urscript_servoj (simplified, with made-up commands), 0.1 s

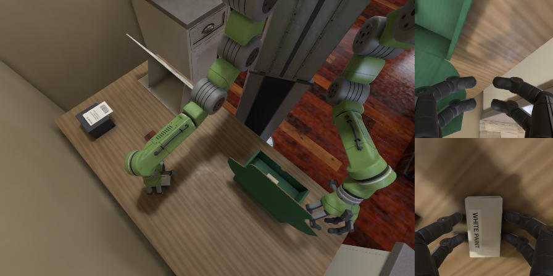R joints 29 0 37 51 34 -107 -11, 460 -412 812, 0 0 -100, 96 27 0, 63, tips 18 -40 141, 18 39 141, -18 39 141, -18 -39 141. L joints 0 -39 55 92 27 -90 -65, 491 197 952, 53 0 -85, 2 100 0, 22, tips 19 19 130, 18 -18 130, -18 -19 131, -18 19 130. Torso joints 804. Base. Camera 573 -184 1625, -40 -8 -91, -24 97 2
right: servoj([0.5142, 0.0039, 0.6445, 0.8925, 0.5958, -1.8686, -0.1959])
right: rq_move(128)
right: set_thumb([0.018, -0.040, 0.141])
right: set_index([0.018, 0.039, 0.141])
right: set_middle([-0.018, 0.039, 0.141])
right: set_ring([-0.018, -0.039, 0.141])
left: servoj([0.0057, -0.6821, 0.9583, 1.6034, 0.4740, -1.5747, -1.1277])
left: rq_move(211)
left: set_thumb([0.019, 0.019, 0.130])
left: set_index([0.018, -0.018, 0.130])
left: set_middle([-0.018, -0.019, 0.131])
left: set_ring([-0.018, 0.019, 0.130])
set_torso([0.804])
set_base([0.000, 0.000, 0.0000])

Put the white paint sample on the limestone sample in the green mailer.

right: servoj([0.5147, 0.0101, 0.6334, 0.8867, 0.5886, -1.8536, -0.2038])
right: rq_move(144)
right: set_thumb([0.018, -0.036, 0.136])
right: set_index([0.018, 0.035, 0.134])
right: set_middle([-0.018, 0.035, 0.134])
right: set_ring([-0.018, -0.035, 0.134])
left: rq_move(212)
left: set_ring([-0.018, 0.018, 0.129])
set_base([0.000, 0.000, -0.0002])
